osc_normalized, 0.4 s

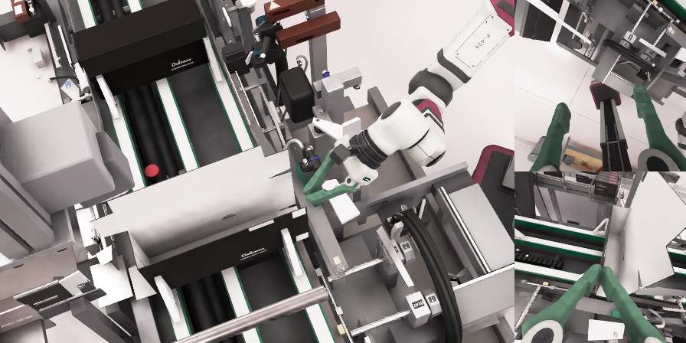R 564 -453 216, 62 -54 -57, -70 -71 -8, 0. L 526 -56 316, 0 0 -100, 0 -100 0, 100. Camera 1026 -212 1301, -38 -29 -88, -43 90 -11

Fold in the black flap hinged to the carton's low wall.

[-0.013, 0.157, -0.194, 0.041, 0.140, -0.372, 1.00, 0.000, 0.000, 0.000, 0.000, 0.000, 0.000, -1.00]
